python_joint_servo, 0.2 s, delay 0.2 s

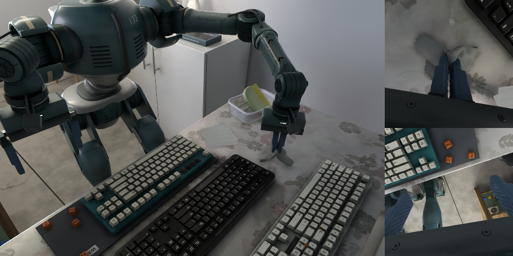R joints 108 72 -89 117 -77 103 -133, 375 -319 198, 0 0 -100, 0 -100 0, 110. L joints 95 29 -108 64 100 -78 -21, 587 220 48, 1 0 -100, -81 -58 -1, 5. Torso joints 273. Base. Camera 912 -395 599, -61 53 -59, 66 75 0
right.servo_j([1.876, 1.250, -1.555, 2.037, -1.343, 1.799, -2.328])
right.gripper.move(0.110)
left.servo_j([1.651, 0.512, -1.877, 1.123, 1.748, -1.358, -0.367])
left.gripper.move(0.005)
torso.move(0.273)
base.move(0.000, 0.000, 0.000)

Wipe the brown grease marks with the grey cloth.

left.servo_j([1.602, 0.508, -1.877, 1.114, 1.723, -1.311, -0.366])
left.gripper.move(0.000)
